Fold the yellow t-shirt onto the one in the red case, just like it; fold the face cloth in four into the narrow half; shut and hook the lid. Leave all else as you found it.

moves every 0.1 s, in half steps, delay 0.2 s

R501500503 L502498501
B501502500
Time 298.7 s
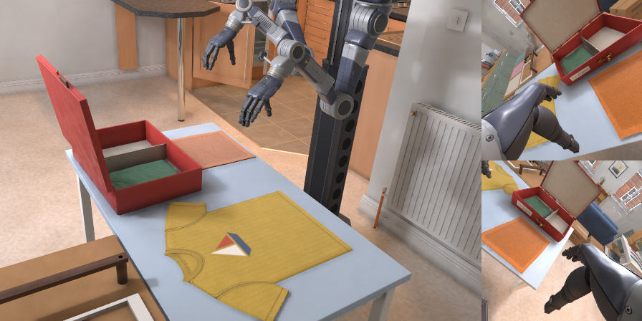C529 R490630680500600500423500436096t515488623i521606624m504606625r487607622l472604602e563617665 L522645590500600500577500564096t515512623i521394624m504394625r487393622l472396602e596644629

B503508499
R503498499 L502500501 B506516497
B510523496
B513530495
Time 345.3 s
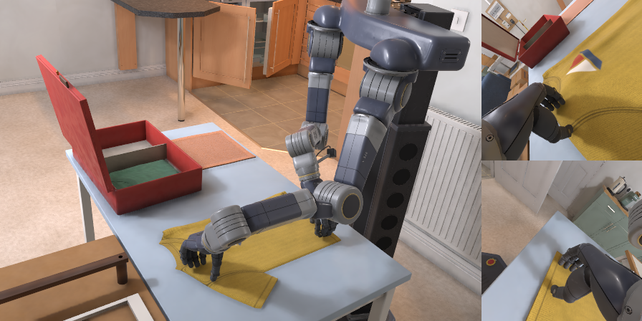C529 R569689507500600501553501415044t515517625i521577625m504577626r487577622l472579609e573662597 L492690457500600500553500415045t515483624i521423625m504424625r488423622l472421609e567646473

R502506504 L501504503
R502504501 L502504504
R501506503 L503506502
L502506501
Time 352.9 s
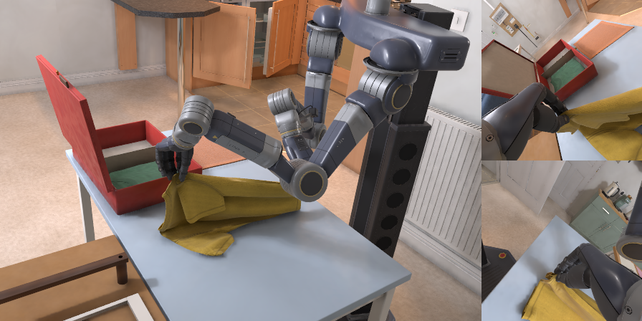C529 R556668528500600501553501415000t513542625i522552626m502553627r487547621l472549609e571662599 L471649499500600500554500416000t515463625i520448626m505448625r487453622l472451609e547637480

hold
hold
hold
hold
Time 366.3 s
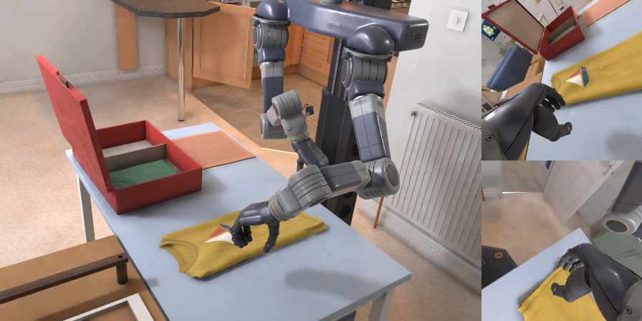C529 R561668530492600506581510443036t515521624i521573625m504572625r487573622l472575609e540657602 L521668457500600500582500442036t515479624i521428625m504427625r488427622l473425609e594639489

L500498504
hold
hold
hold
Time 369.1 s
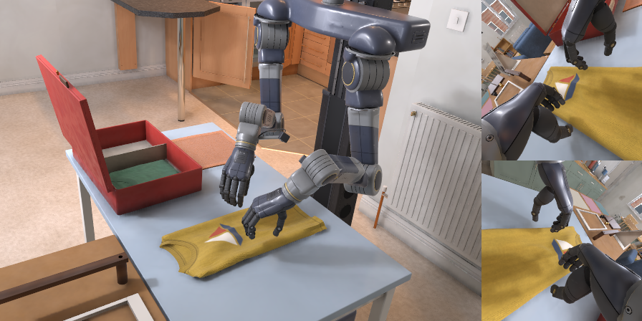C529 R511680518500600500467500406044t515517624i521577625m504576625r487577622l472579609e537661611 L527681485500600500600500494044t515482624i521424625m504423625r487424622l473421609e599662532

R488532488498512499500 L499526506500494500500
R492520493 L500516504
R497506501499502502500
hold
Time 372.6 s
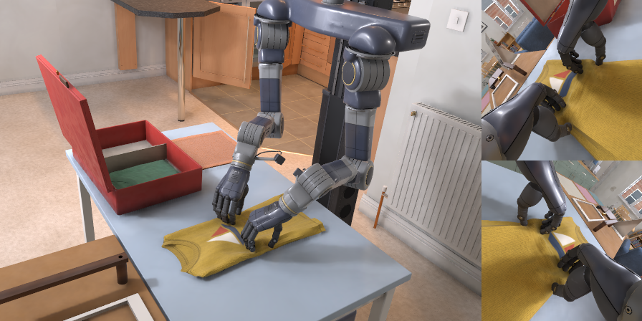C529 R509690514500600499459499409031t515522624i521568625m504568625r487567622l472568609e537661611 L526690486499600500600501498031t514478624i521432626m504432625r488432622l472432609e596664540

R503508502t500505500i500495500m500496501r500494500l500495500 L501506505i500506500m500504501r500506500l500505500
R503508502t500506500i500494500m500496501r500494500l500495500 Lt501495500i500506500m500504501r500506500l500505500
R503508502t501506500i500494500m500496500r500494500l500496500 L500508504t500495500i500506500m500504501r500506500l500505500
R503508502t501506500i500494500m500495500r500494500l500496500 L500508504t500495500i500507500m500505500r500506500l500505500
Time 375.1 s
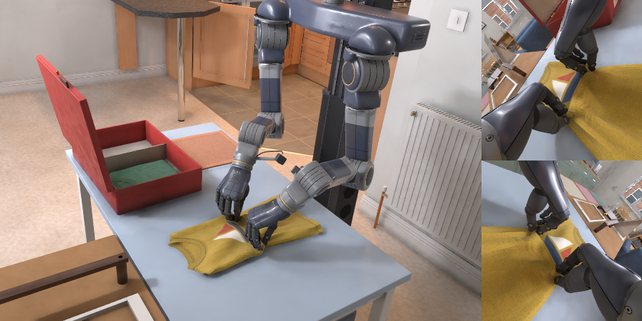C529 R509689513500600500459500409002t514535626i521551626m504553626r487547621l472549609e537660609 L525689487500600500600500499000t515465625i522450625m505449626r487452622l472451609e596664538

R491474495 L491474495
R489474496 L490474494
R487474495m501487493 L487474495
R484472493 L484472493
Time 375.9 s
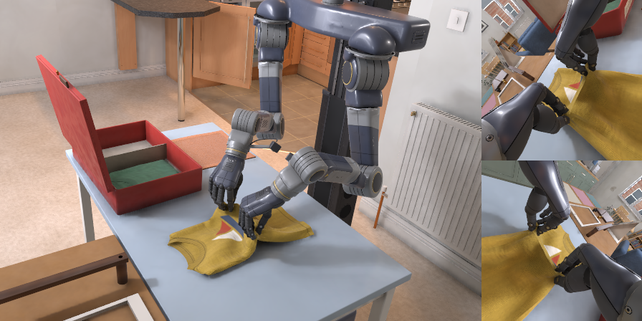C529 R502677509500600500459500409001t514536626i522551626m503553626r487547621l472549609e535657600 L519676483500600500600500499000t515465625i522450625m506449626r487452622l472451609e598660522

R475470487 L478470487
R476470486 L475470487
R476468486500502500500 L475470487
R477470488 L478470487
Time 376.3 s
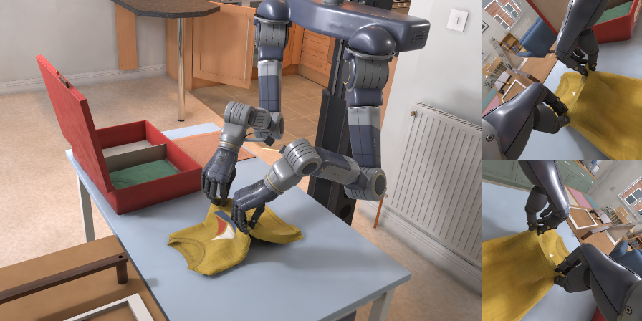C529 R497670505500600500459500409001t514536626i522551626m503553626r487547621l472549609e534653594 L513670480500600500600500499000t515465625i522449626m506449626r487452622l472451609e596656512

R477470488500500500500 L478470487
R477470488 L477468488
R478470487 L477468488
R475470487 L478470487e486474461
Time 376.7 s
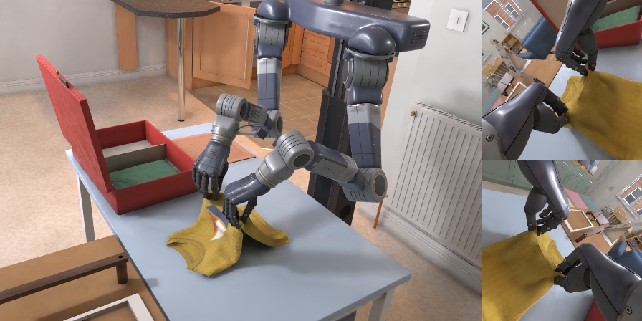C529 R492664502501600501458501409001t514536626i522551626m503553626r487547621l472549609e531649587 L509664477500600500600500499000t515465625i522449626m506449626r487452622l472451609e592652503

R475470487 L476470486
R475470487 L476470486
R476468486 L475470487
R473468486 L475470487
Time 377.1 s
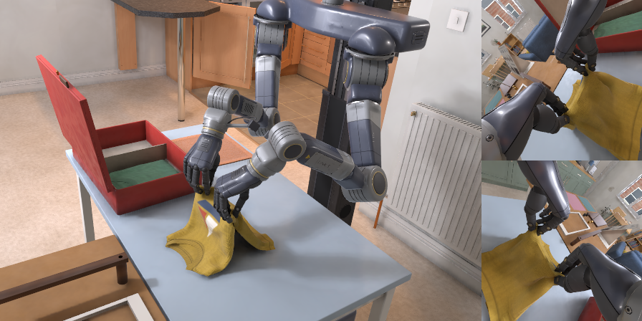C529 R486657498501600501458501409001t514536626i522551626m503553626r487547621l472549609e528644581 L502657473500600500600500499000t515465625i522449626m506449626r487452622l472451609e588646496

R475470487 L475468487
R477470488 L478468487
R478468489 L479468488
R483466490e491468476 L480466490
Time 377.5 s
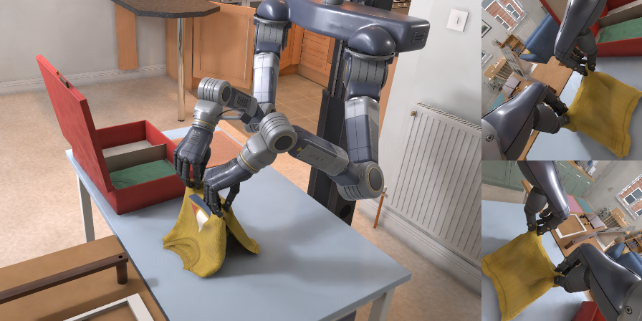C529 R480651495500600500458501409001t514536626i522551626m503553626r487547621l472549609e524638576 L497650469500600500600500499000t515465625i522449626m506449626r487452622l472451609e583640490

R484466493 L484466493
R485464494 L485466494
R485464494 L488464493
R486462492 L487462495
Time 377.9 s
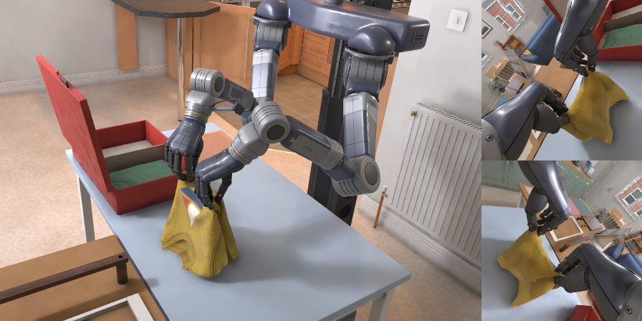C529 R476643492501600500458501409001t514536626i522551626m503553626r487547621l472549609e522632572 L493643467500600500600500499000t515465625i522449626m506449626r487452622l472451609e578634486

R487462495 L487460495
R488460497 L489460496
R490460497 L490460497
R492460498 L490460497
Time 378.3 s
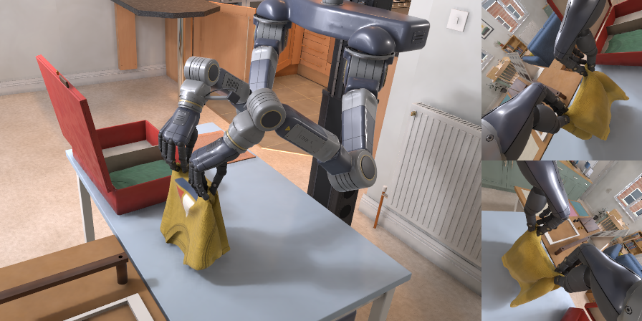C529 R473635490500600500458501409001t514536626i522551626m503553626r487547621l472549609e518626568 L490635465500600500600500499000t515464625i522449626m506449626r487452622l472451609e574628483

R494464499 L494464499
R497478501 L497478501
hold
hold
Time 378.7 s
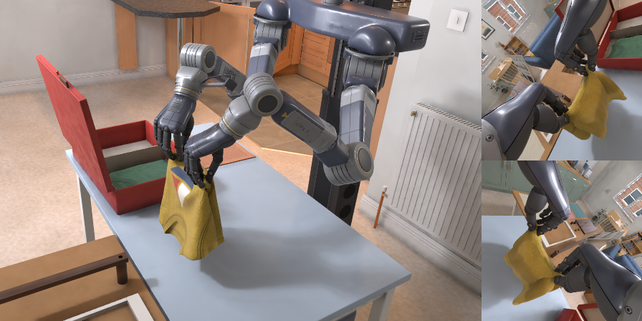C529 R472628489500600500458501409001t514536626i522551626m503553626r487547621l472549609e516621566 L488628464500600500600500499000t515464625i522449626m506449626r487452622l472451609e572623481

hold
hold
hold
hold
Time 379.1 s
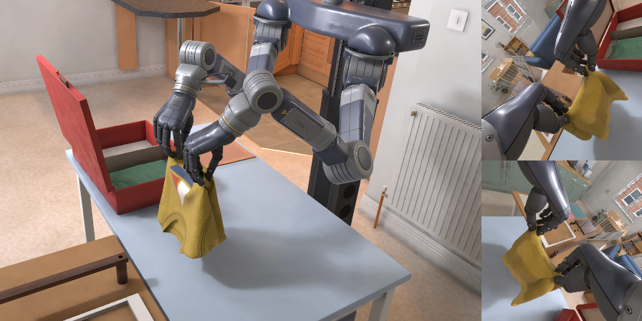C529 R472628489500600500458501409001t514536626i522551626m503553626r487547621l472549609e517621566 L488628464500600500600500499000t515464625i522449626m506449626r487452622l472451609e572623481

hold
hold
hold
hold
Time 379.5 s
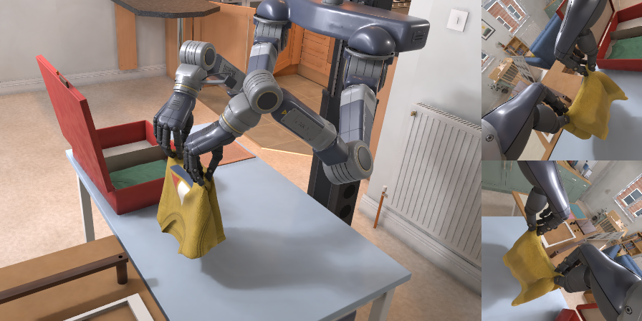C529 R472628489500600500458500409001t514536626i522551626m503553626r487547621l472549609e517621566 L488628464500600500600500499000t515464625i522449626m506449626r487452622l472451609e572623481

hold
hold
R499496506 L500496504
R490482513498500503500 L492482514496500502500
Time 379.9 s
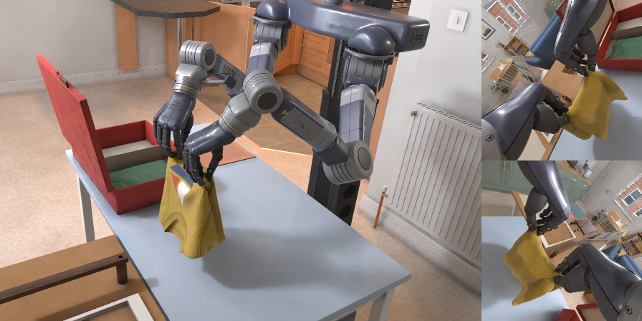C529 R472628489500600500458500409001t514536626i522551626m503553626r487547621l472549609e517621566 L488628464500600500600500499000t515464625i522449626m506449626r487452622l472451609e572623481

R481466524497500505500 L481466524495500504500e489484496
R477460531496500507500 L477460531494500506500e485480494
R477462531496500507500 L476462532496500507500
R475464530496500507500 L477466531496500507500
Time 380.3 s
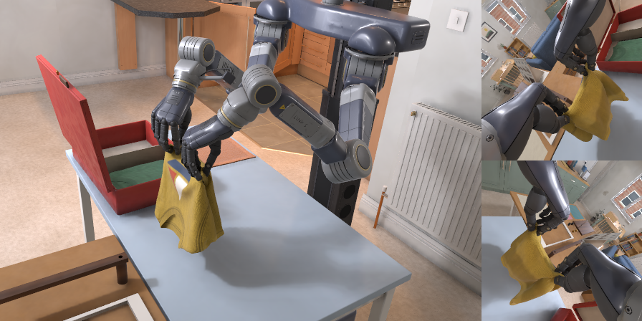C529 R469624492498600499458498409001t514536626i522551626m503553626r487547621l472549609e515620566 L485623466498600498600502499000t515464625i522449626m506449626r487452622l472451609e569621480

R475466530496498507500 L477468531496500507500
R476470532496498507500 L476470532496500507500
R475474534496500507500 L475474534496498507500
R474478536496500507500 L474480536494500506500
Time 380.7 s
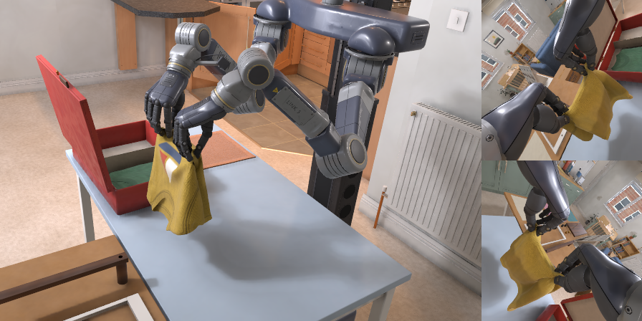C529 R463616498492600495460492409001t514536626i522551626m503553627r487547621l472549609e512620567 L480616473493600495600507499000t515464625i522449626m506449626r487452622l472451609e565618480

R476482537496500507500 L474484536494500506500
R475488539496500507500 L473488538495500509500
R475492539493498508500 L474490540494500510500
R471492541493498508500e494514510 L473492542494500510500
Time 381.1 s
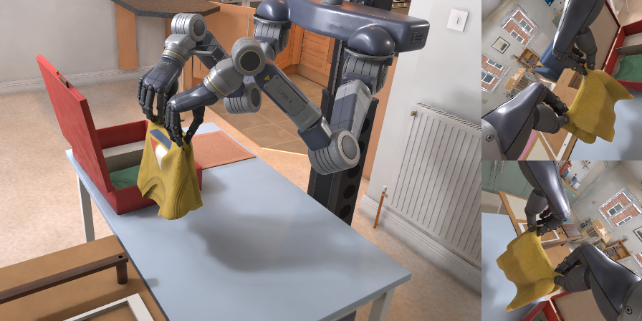C529 R457612505487599492460487409001t514536626i522551626m503553627r487547621l472549609e509622569 L473612480488599491599512499000t515464625i522449626m506449626r487452622l472451609e561618482

R470490543495500509500 L472492544494498510500
R471492545494500510500 L471492545494498510500i496523489
R470494547494498510500 L471492545494500510500e480498509
R468494546495498509500 L470494547492500509500e480496509
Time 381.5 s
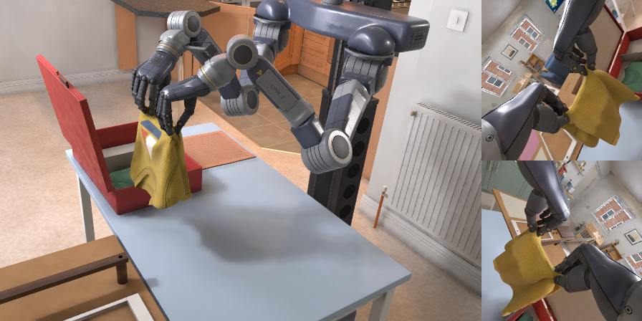C529 R449610515479597486462479410001t514536626i522551626m503554627r487547621l472549609e508625571 L466610490479597486598521499000t515464625i522449626m506449626r487452622l472451609e557619484

R468492546495500509500 L470494547493500508500
R468494546495500509500 L470494547495500509500
R468496546494500510500 L470496547494500510500
R469496544492500509500 L470498547494498510500
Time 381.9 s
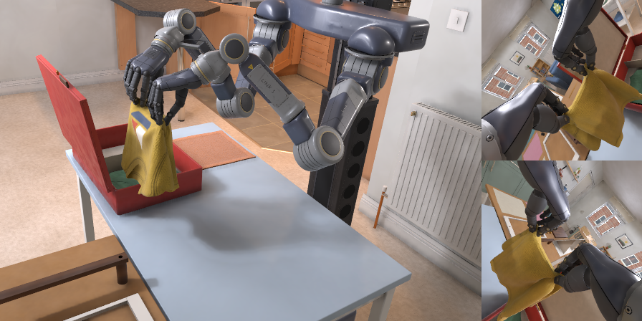C529 R442609525473595482464473411001t514536625i522552626m503554627r487547621l472549609e504628575 L458609499473594481596527498000t515464625i522449626m506449626r487452622l472451609e552618487

R472498544493498508500 L472498544494498510500
R473498542495498509500 L473496542494500510500
R472498539494500510500 L474498540492500509500
R474500536495500509500 L474500536493500508500
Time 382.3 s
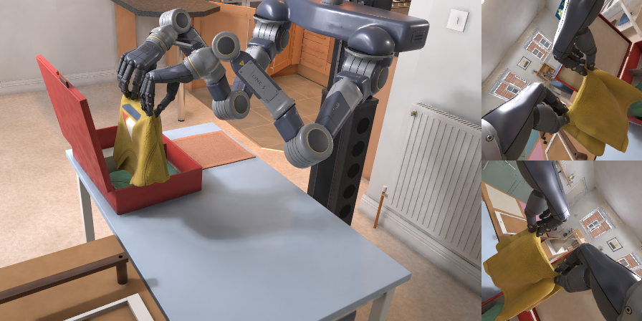C529 R435608533467592478467467412001t514536625i522552626m503554627r487547621l472549609e501632579 L452609508467592477594533497000t515464625i522449626m506449626r487452622l472451609e547619491

R475500534496500507500 L475502534496500507500e483496513
R475502534496500507500 L475504534496500507500
R475504534496498507500e492504509 L475504534496500507500
R473504533495498504500 L476506532496500507500
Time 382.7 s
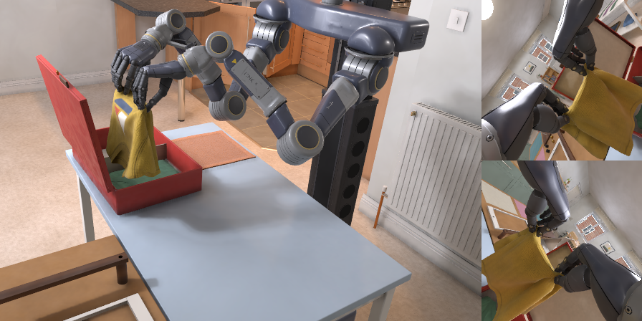C529 R428609541461588474469461413001t514536625i522552626m503554627r487547621l472549609e499634582 L445609516461588473592539496000t515464625i522449626m506449626r487452622l472451609e543619494

R474506531495500504500 L476506532496500507500
R475508530496500507500 L477508531496498507500
R476510528496500507500 L476510528496498507500
R476510528496500507500 L476510528496500507500
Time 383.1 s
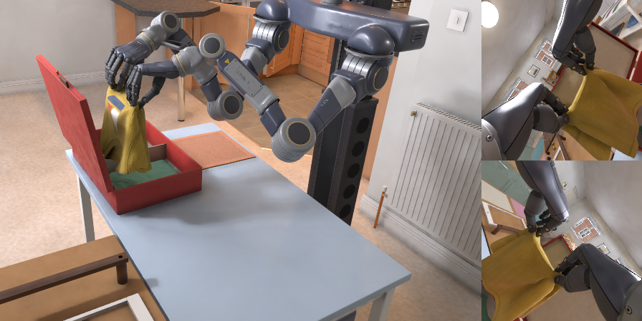C529 R422610548457586471472457414001t514536625i522552626m503554627r487547621l472549609e497635585 L439611523458585470590543495000t515464625i522449626m506449626r487452622l472451609e539619499

R476510528496500507500 L476512528496500507500
R477514526496500507500 L477512526496500507500
R478514524496500507500 L478512524496500507500
R478514524496498507500 L478514524496500507500
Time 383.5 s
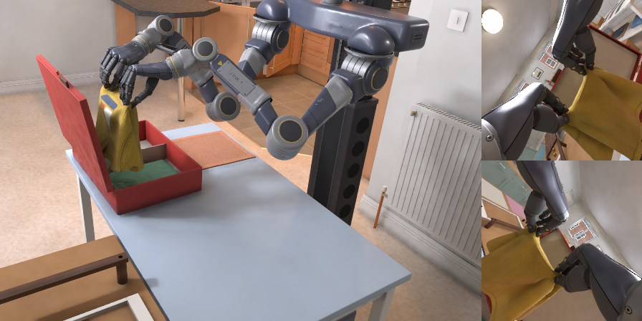C529 R416613554453582468474453416001t514537625i522552626m503554627r487547621l472549609e496638589 L433614529454582467588547494000t515464625i522449626m506449626r487452622l472451609e536621503

R480514523497498505500 L482514522496500507500e490500513
R488508512496500502500 L489508514
L498500503499500502500
hold
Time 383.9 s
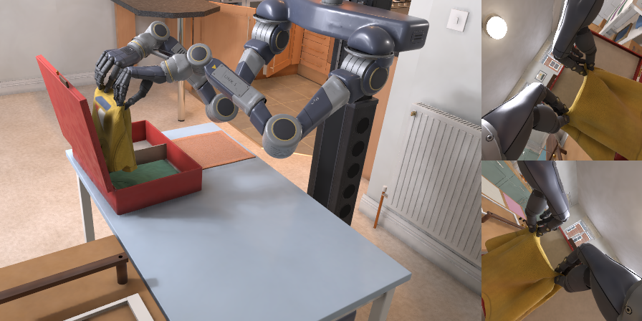C529 R411616558450580466476449417001t514537625i522552626m503554627r487547621l472549609e495640591 L428617533450580465586550493000t515464625i522449626m506449626r487452622l472451609e534621506

R504496500 L505498499
hold
hold
R503498499 L503498499
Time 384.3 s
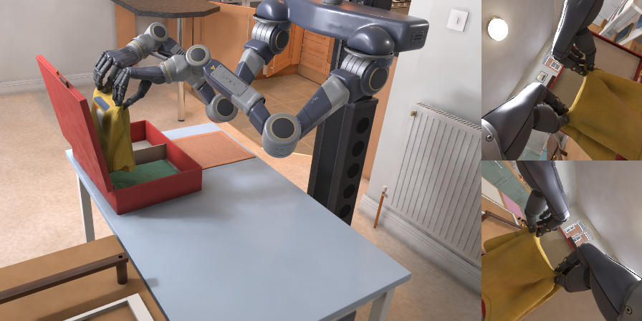C529 R411616558450580465476449417001t514537625i522552626m503554627r487547621l472549609e495640591 L428617533450579465586551492000t515464625i522449626m506449626r487452622l472451609e534621506

R505498499 L505500499
hold
hold
hold
